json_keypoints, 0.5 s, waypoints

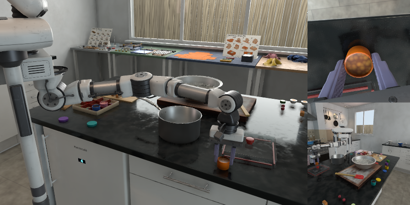R 719 -487 32, 0 0 -100, -64 77 0, 42. Base. Camera 105 -1049 557, 46 81 -36, 87 -50 0
{"arm": {"points": [719.1, -486.8, 152.5, 738.4, -510.9, 32.4, 698.8, -462.9, 32.5]}, "base": [0.0, 0.0, 0.000]}

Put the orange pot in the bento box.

{"arm": {"points": [718.7, -486.3, 315.1, 736.6, -508.5, 195.1, 700.0, -464.4, 195.2]}, "base": [-0.1, 0.0, 0.000]}
